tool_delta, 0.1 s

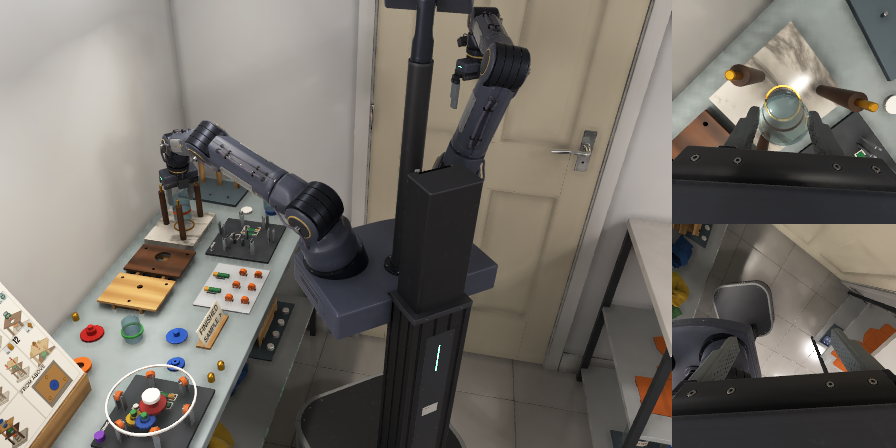R 396 656 1614, 0 100 0, 90 0 44, 110. L -488 1028 1668, -11 98 18, 84 0 54, 57. Base. Camera 1165, 1 56 83, 100 -2 0

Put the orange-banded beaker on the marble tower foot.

R500500500500500500500 L500500500500499499494 B500500500
